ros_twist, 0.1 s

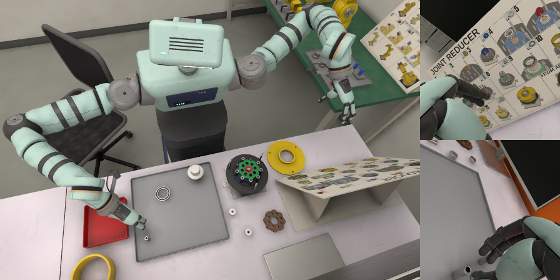R 538 -256 75, 0 0 -100, 73 69 1, 19, tips 13 24 104, 20 55 105, 6 55 105. L 380 424 242, 0 0 -100, -93 -36 0, 81, tips 13 10 103, 18 -89 104, 3 -90 105. Base. Camera 732 -68 832, -49 12 -86, 23 97 1

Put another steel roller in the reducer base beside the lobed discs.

right_twist: {linear: {x: 0.004, y: 0.004, z: -0.098}, angular: {x: 0.00, y: 0.00, z: 0.00}}
right_gripper: {position: 0.022}
right_thumb: {thumb_x: -0.001, thumb_y: -0.026, thumb_z: 0.000}
right_index: {index_x: -0.002, index_y: 0.017, index_z: 0.000}
right_middle: {middle_x: 0.000, middle_y: 0.021, middle_z: 0.000}
left_twist: {linear: {x: 0.000, y: 0.000, z: 0.000}, angular: {x: 0.00, y: 0.00, z: 0.00}}
left_gripper: {position: 0.081}
left_thumb: {thumb_x: 0.000, thumb_y: 0.000, thumb_z: 0.000}
left_index: {index_x: 0.000, index_y: 0.000, index_z: 0.000}
left_middle: {middle_x: 0.000, middle_y: 0.000, middle_z: 0.000}
cmd_vel: {linear: {x: 0.000, y: 0.000}, angular: {z: 0.00}}
